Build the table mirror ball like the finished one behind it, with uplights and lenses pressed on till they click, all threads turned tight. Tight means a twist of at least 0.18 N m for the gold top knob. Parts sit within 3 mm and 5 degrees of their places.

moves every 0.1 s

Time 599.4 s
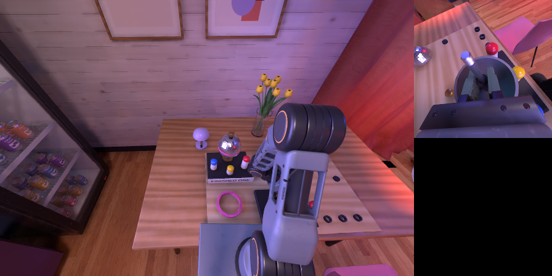C546 R593657323582550473468500405022e548552306

hold
hold
R499499501
R494496502
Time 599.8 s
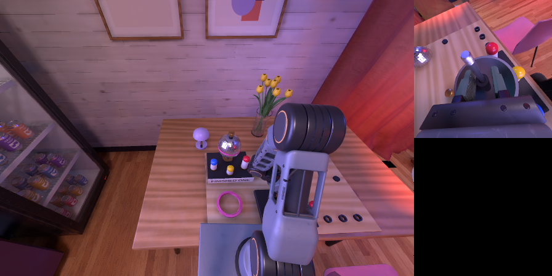C546 R593657323582550473468500405033e547552306

R487492504500499500500
R475486506500498501500
R463484506500496502503
R453491505500492504500
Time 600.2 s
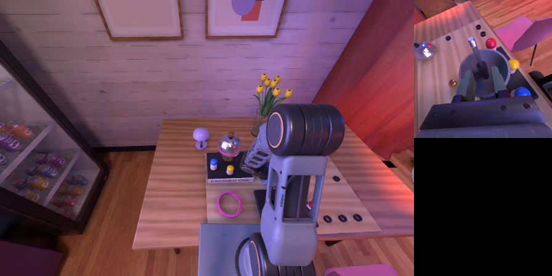C546 R582651325582551476472500404033e541548301

R446502504500488506500
R445514503500485507500
R447524504500483508500
R449531506500483509500
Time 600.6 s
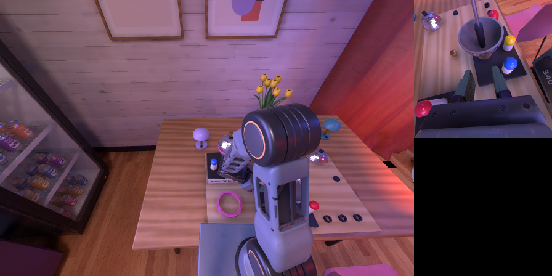C546 R558656328580559494494499400036e529548298

R450534506500483509500
R451534507500485508500
R452533509500487507500
R455531509500491505500
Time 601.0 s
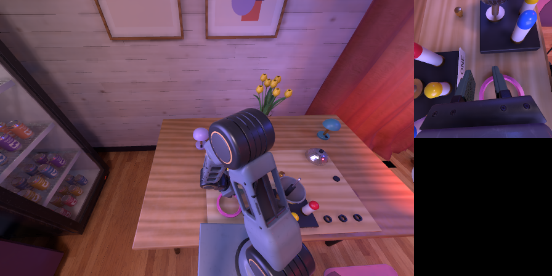C546 R536671331573568512516500401036e514555303

R461526507500496503500
R473518505
R485511503
R493505501
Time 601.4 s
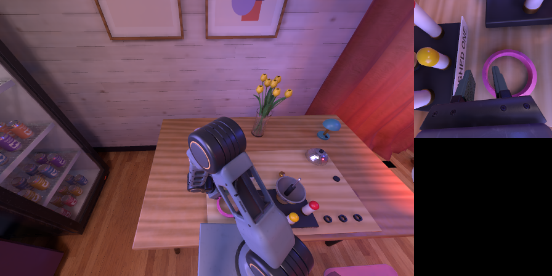C546 R524679333571569514520500402036e505563306

hold
hold
R502501500
R506507501
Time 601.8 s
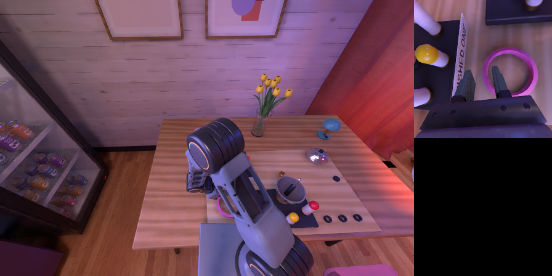C546 R523680333570569514520500402036e504563306

R510513502500499500500
R509517502
R506518501
R503511500500500501500
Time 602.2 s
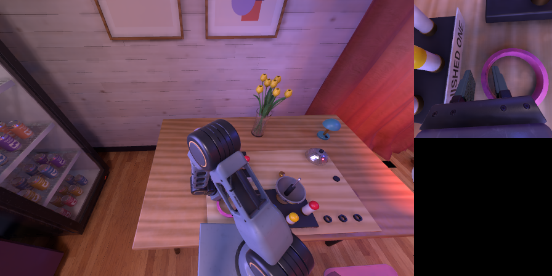C546 R527687334570569515521500402036e503569310

hold
hold
R500500500500500500464
hold
hold
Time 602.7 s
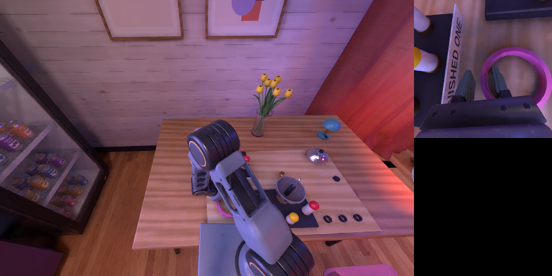C546 R527687334570570515521500402036e504569311

hold
hold
hold
hold
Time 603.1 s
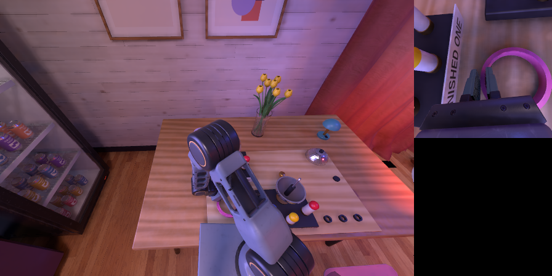C546 R527687334570570515521500402013e504569311

hold
hold
hold
R501493500
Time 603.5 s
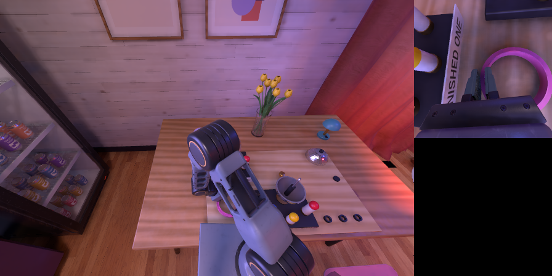C546 R527687334570570515521500402012e504569311

R504484500
R515473501
R526463501
R533457501
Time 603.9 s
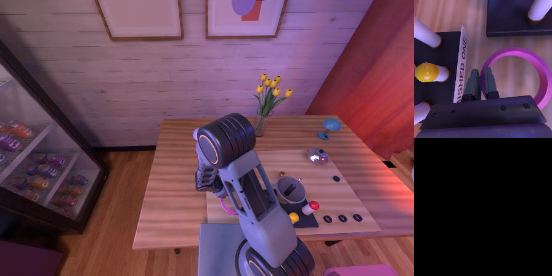C546 R533676334569570515521500402011e512559306

R537454501
R536452501
R535450500
R533449499
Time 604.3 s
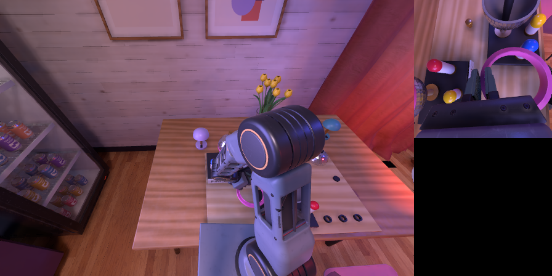C546 R549654335569571515521501402011e530544290

R533449499
R534450500
R537453501
R543462504
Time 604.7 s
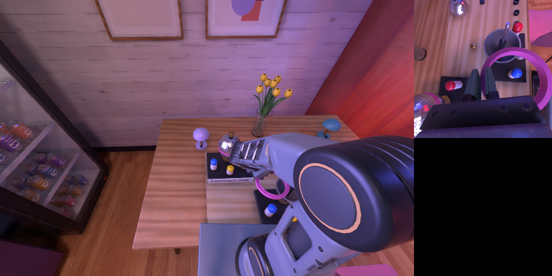C546 R565632334569571515521501402011e541537267

R549473505
R550490507
R545506507500500499500
R530520506
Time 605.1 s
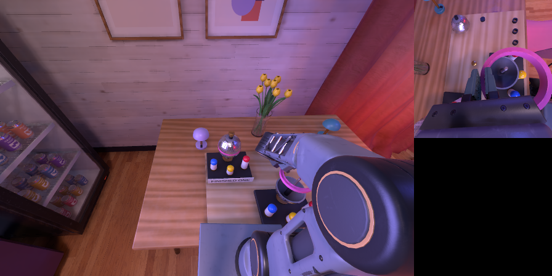C546 R584626336569570515521501402011e542537264

R514529504
R504538502
R500543501
R499534501
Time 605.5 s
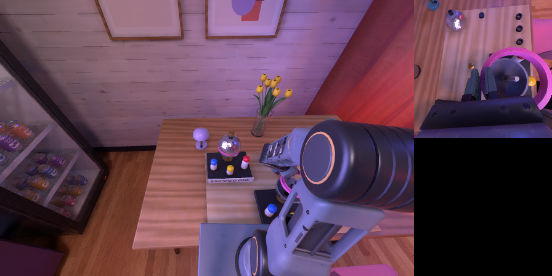C546 R590643337570570515520500402011e545539280

R499521501
R499510500
hold
hold
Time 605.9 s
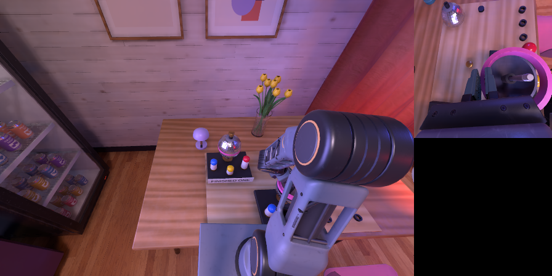C546 R590649337570570515521500402011e546541285

hold
R501502500501500500500
R501504501503500500500
R501505501503500500500
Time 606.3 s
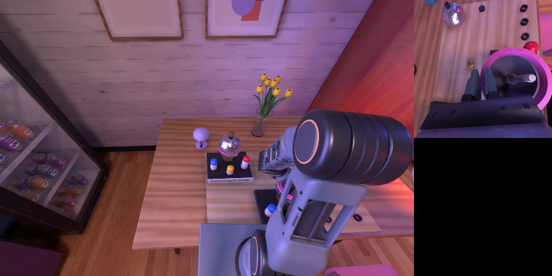C546 R590650337570570517521503402011e547541286

R501506501
R501506500501500501500
R500506500
R500505500500500500500
